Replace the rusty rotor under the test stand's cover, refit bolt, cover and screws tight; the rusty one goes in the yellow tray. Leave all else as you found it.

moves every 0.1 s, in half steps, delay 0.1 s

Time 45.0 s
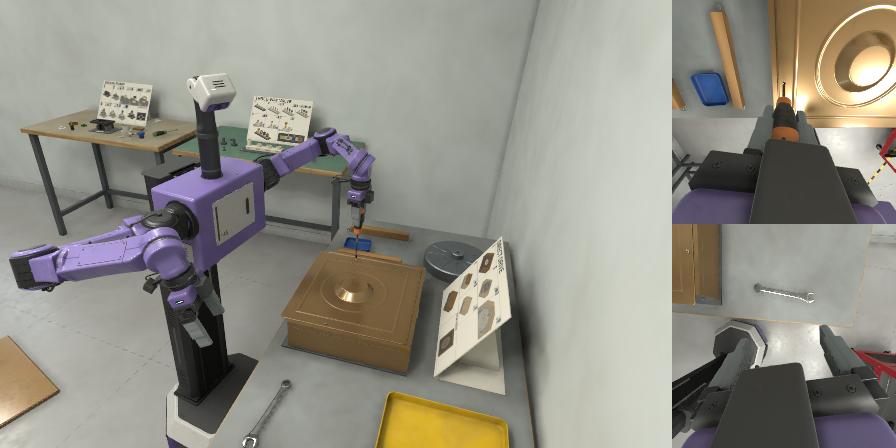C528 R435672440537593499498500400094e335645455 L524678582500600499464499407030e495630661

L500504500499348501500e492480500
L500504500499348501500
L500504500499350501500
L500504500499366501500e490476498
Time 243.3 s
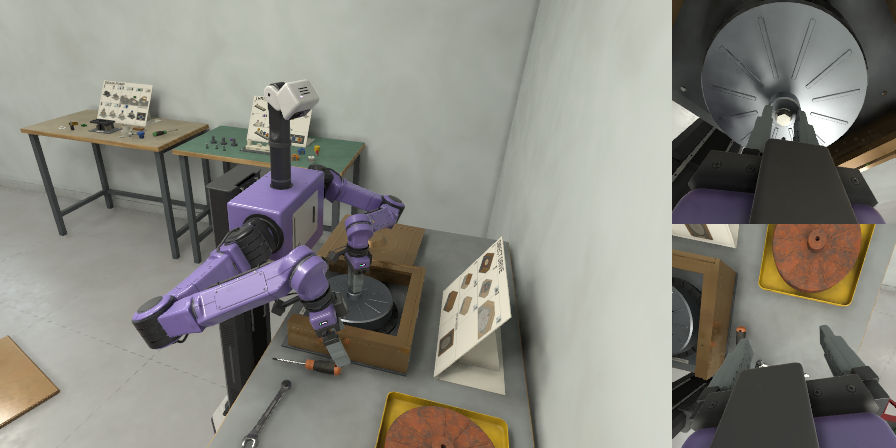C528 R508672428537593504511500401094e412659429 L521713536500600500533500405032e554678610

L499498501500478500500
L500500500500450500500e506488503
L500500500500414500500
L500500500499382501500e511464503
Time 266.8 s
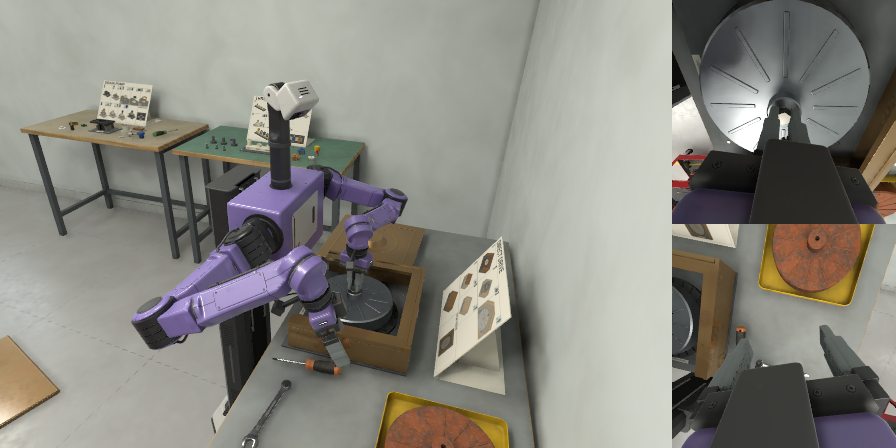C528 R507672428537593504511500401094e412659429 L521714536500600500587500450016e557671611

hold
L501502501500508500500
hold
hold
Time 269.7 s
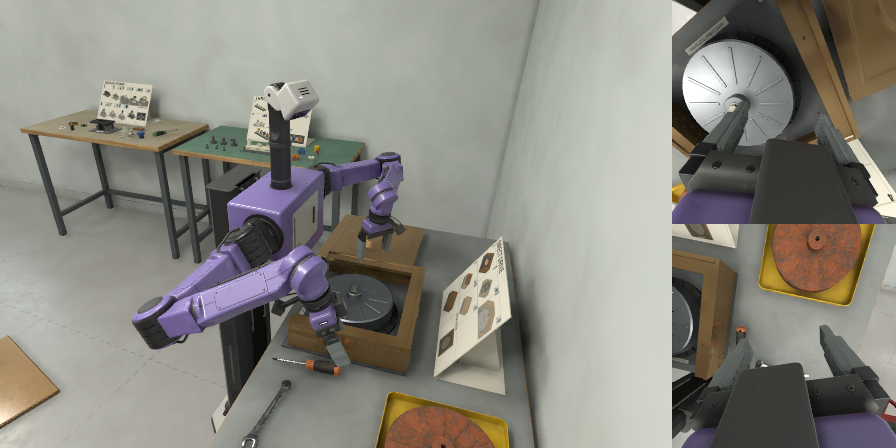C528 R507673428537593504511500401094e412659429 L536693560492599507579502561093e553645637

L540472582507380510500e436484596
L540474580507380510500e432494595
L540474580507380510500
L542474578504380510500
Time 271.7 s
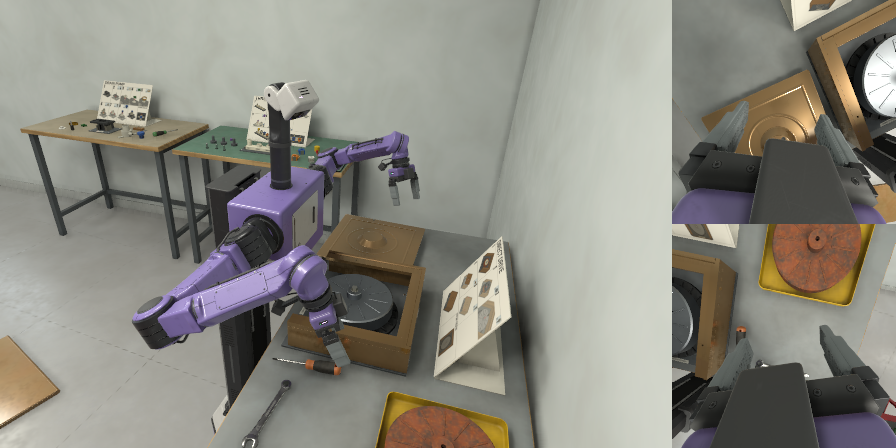C528 R507672428537593504511500401094e412659429 L572673619524593472425500434093e498657680

hold
hold
hold
hold
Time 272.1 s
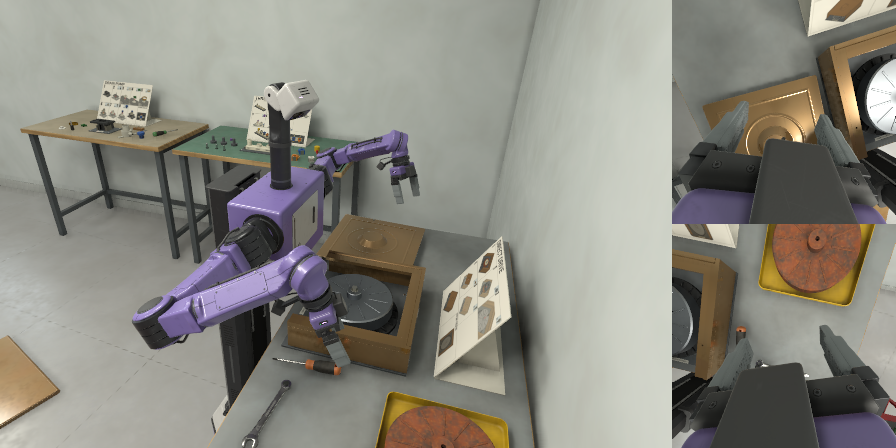C528 R507672428537593504511500401094e412659429 L573672621526593474430499428093e497657680

hold
B493500500
B479500500
B463500499
B453500497
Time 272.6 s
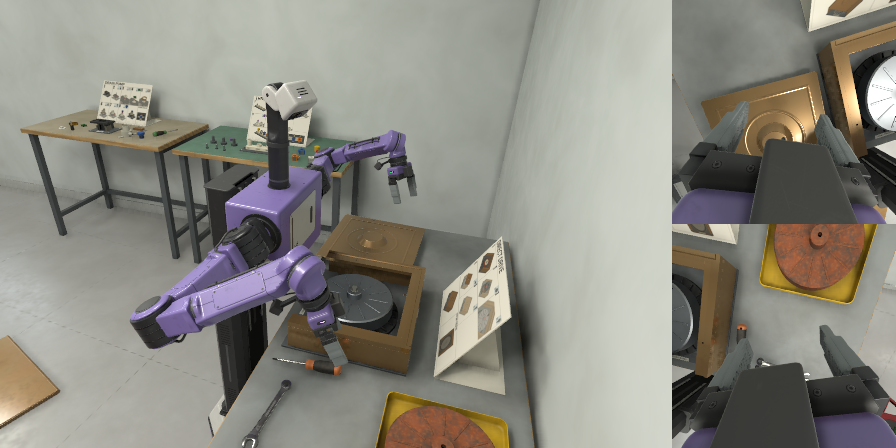C528 R502673431536593505511501401094e405659431 L566673623526593474431499428093e489657683

B450500497
L497498500 B456500498
B468500498
B485500499
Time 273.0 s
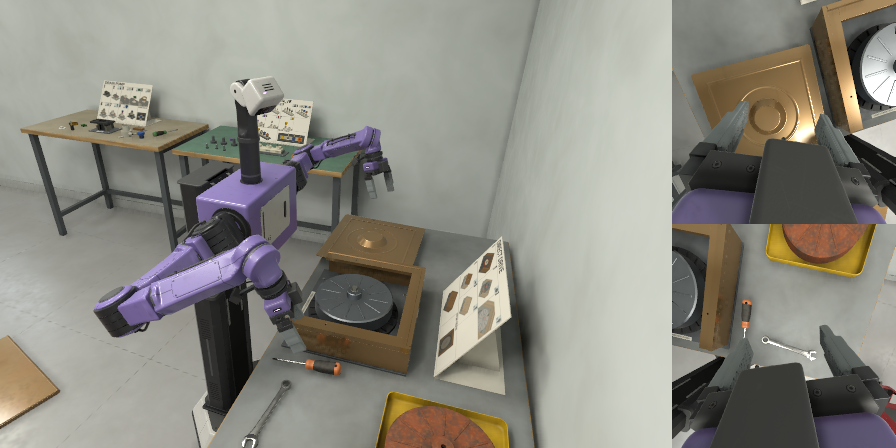C528 R482672437538592504511500401094e390659436 L548672629527593474430500428093e475657688

hold
hold
hold
hold
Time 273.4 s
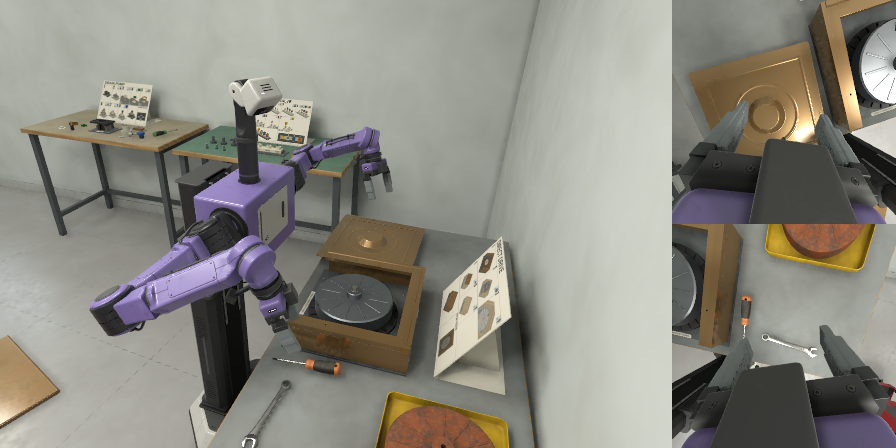C528 R482673437537593504510500401094e385659438 L548673629526593474430499429093e472657689

hold
hold
hold
hold
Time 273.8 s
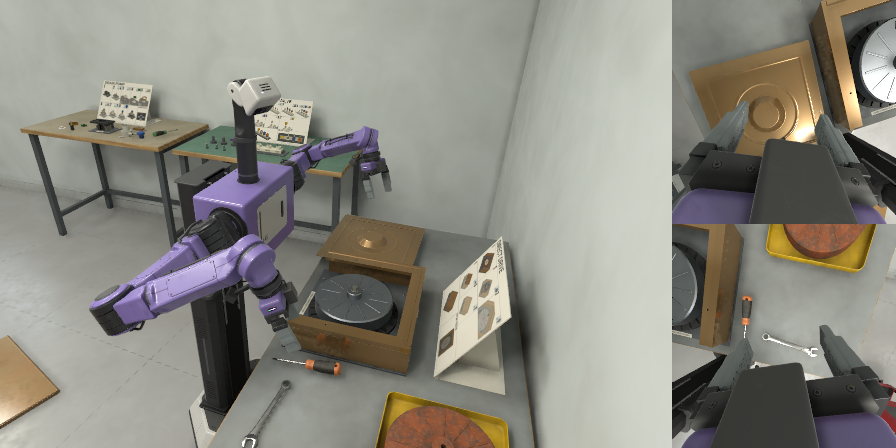C528 R481672437537593504511500401094e386659437 L547672629526593474430499428093e471657689

hold
hold
hold
hold
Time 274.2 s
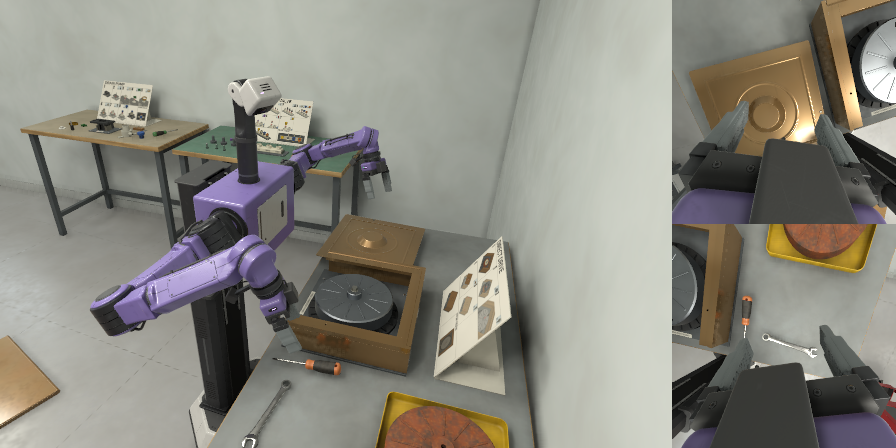C528 R482672437537593504511500401094e386659437 L547672630526593474430499428093e471657689

R500508500500510503460
R500518500501524504460
R499534499502546509463
R499550499502568511500
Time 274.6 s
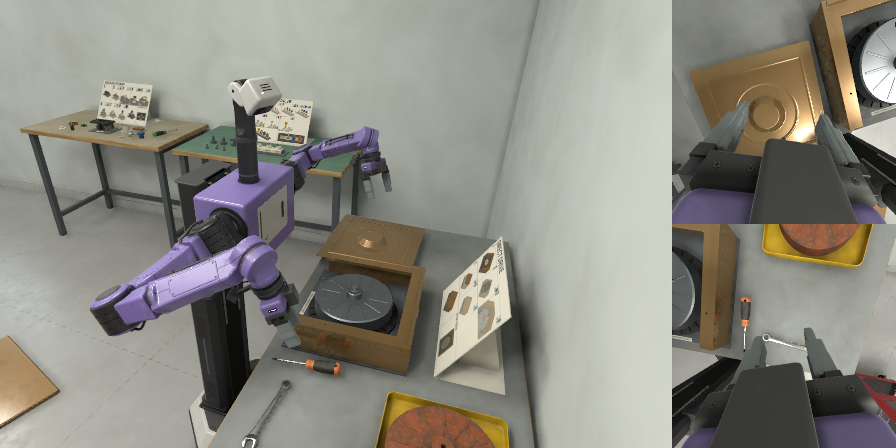C528 R482674437536593502504501400054e386659437 L547672629526593474430499428093e471657689

R497566500505592517500
R497578503506608519500
R495584507510618520500
R494588514513622518500
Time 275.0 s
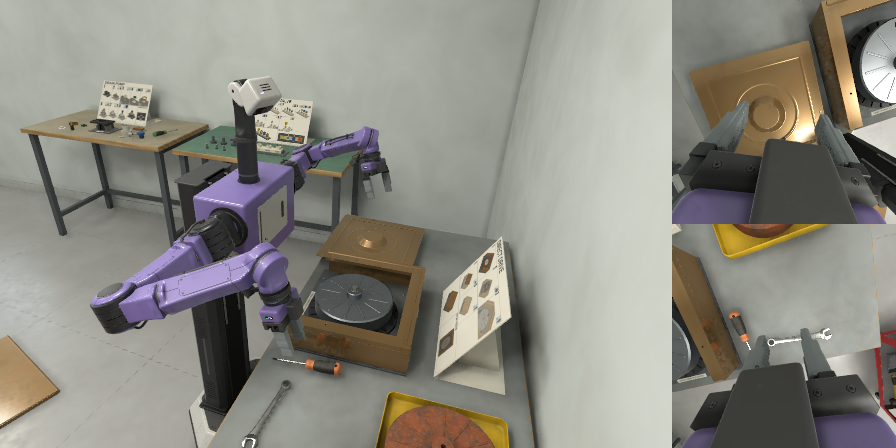C528 R481684437525596489456502410045e387657437 L547672629526593474430499428093e471657689

R489590521516624515500
R485590528518626514500
R474590540521626511500
R464588552522624507500
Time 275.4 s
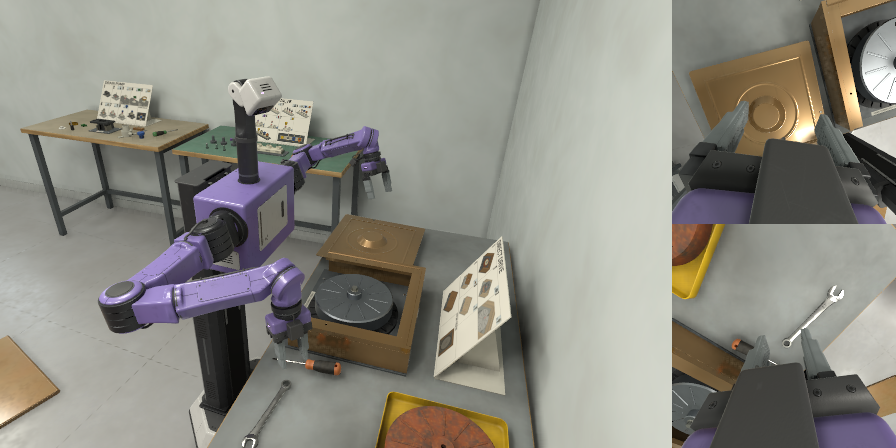C528 R480698440508599487410502457045e392654434 L547672629526593474430499428093e471657689

R458580560520616504500
R453570562518602502500
R459554553516580499500
R467540541513558499500
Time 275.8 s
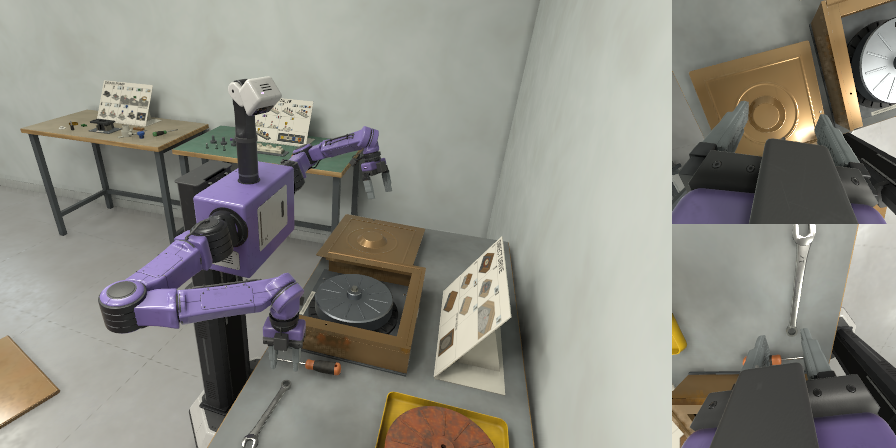C528 R472712450500600497403501523045e390654435 L547672629526593474430499428093e471657689

R480524526507534499500
hold
hold
hold
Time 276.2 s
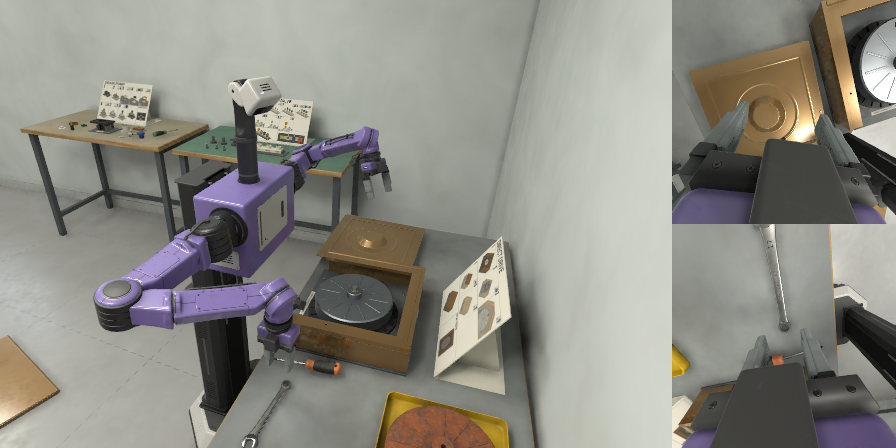C528 R470715453500600500407500536045e388654436 L547672629526593474430499428093e471657689

R499500501500502500500
hold
hold
hold
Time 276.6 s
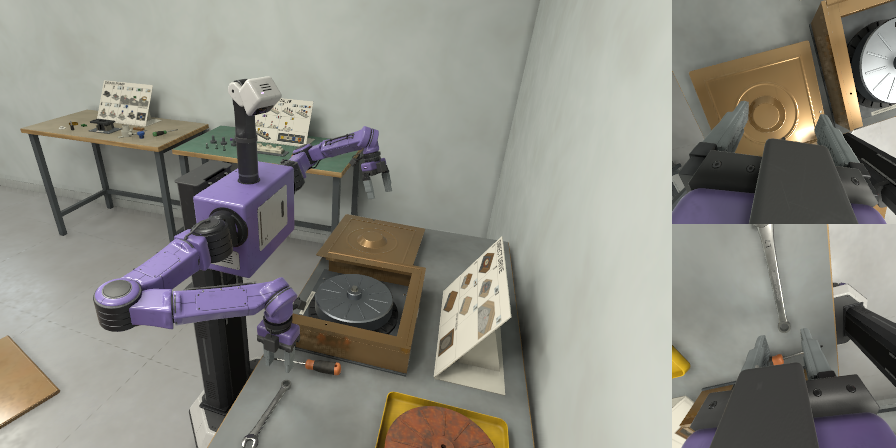C528 R470715454500600500407500538045e388654436 L547672629526593474430499428093e471657689

R499508496500500500487
R498518489
R494538479
R490554468
R487570463
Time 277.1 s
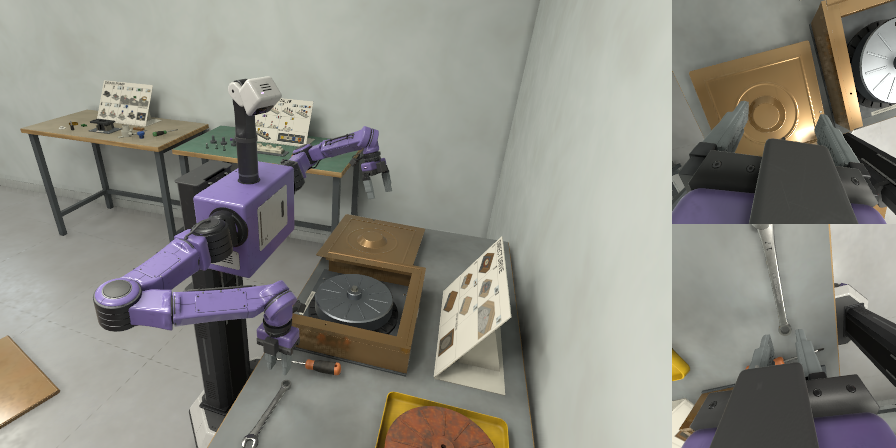C528 R469717452500600500407500538032e388654436 L547672629526593474430499428093e471657689

R486578461
R489578467
R490574474
R494564484
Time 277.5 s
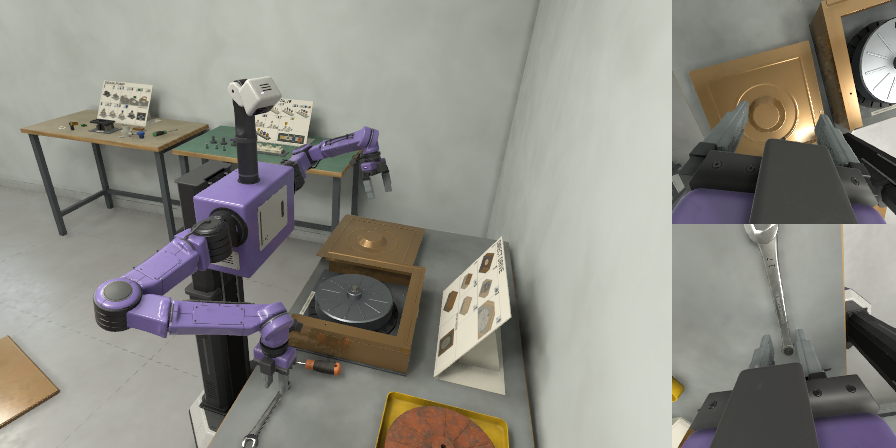C528 R468729447500600500407500538032e387655437 L547672629526593474430499428093e471657689

R498552491
R499538499
R499526499
hold
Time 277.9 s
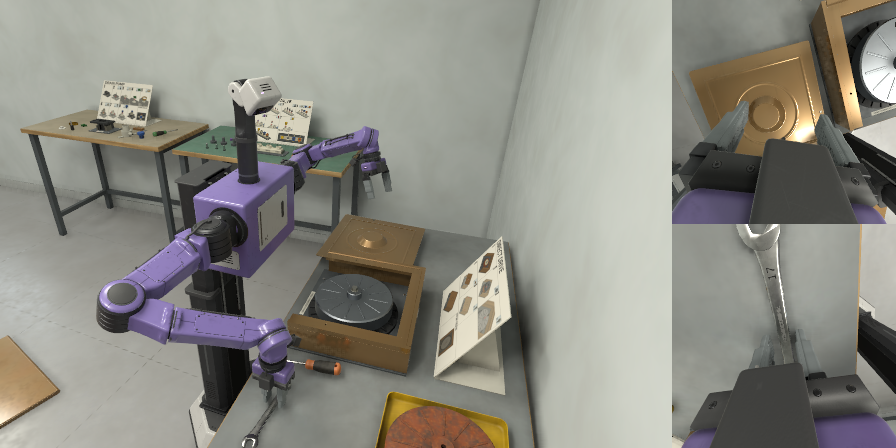C528 R467738445500600500407500538032e389655436 L547672629526593474430499428093e471657689

R500506500
hold
R500502500500500500468
hold
